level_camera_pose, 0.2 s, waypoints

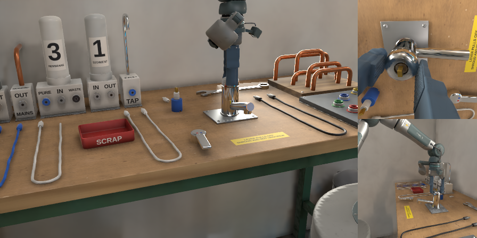R 142 247 954, 1 100 -5, 0 -5 -100, 46. Camera 360, -1 35 94, 100 3 0
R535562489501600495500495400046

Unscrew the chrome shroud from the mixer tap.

R538562490503600494549493413037
